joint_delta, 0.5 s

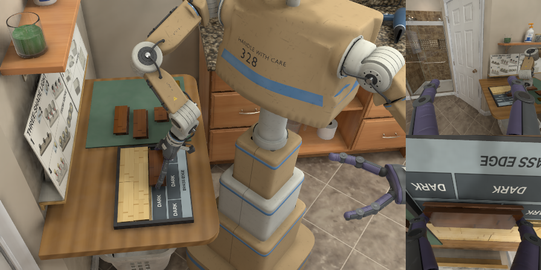R joints 73 8 -125 93 -73 -38 137, 351 -230 26, 32 -30 -90, 68 73 -1, 126, tips 0 -86 138, 0 85 140. L joints -3 51 53 114 -75 32 155, 371 377 467, 65 -76 -7, -76 -65 2, 126, tips 0 75 146, 0 -74 147. Torso joints 653. Base. Camera 952 498 1119, -54 -46 -71, -66 75 1

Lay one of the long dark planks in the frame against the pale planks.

R492505494482523496474500t500525509i500461511
